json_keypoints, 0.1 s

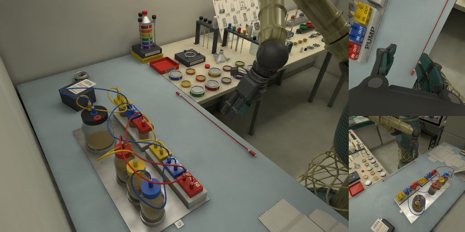R 631 -67 186, 30 -14 -94, -80 -57 -17, 60. Camera 929 621 737, -10 -77 -63, -99 12 1
{"arm": {"points": [595.6, -50.1, 299.5, 663.4, -44.0, 192.9, 599.2, -90.0, 179.4]}}

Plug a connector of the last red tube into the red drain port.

{"arm": {"points": [574.2, -42.7, 268.1, 624.1, -30.4, 152.5, 555.3, -71.1, 146.3]}}
